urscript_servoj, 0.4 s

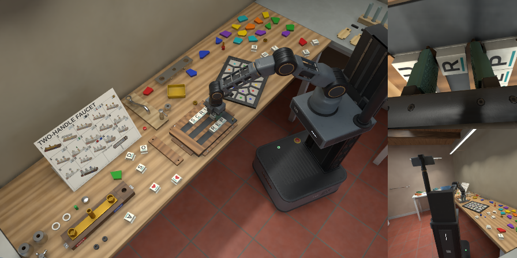R joints 19 53 73 0 54 136, 597 -183 31, 0 0 -100, -43 90 0, 45. Torso joints 516. Base. Camera 1080 772 1419, -20 -54 -82, -93 37 -1
servoj([0.3271, 0.9334, 1.2656, -0.0038, 0.9400, 2.3768])
rq_move(133)
set_torso([0.516])
set_base([0.000, 0.000, 0.0000])

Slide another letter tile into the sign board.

servoj([0.3638, 0.8303, 1.3278, -0.0028, 0.9805, 2.2209])
set_base([0.000, 0.000, -0.0001])
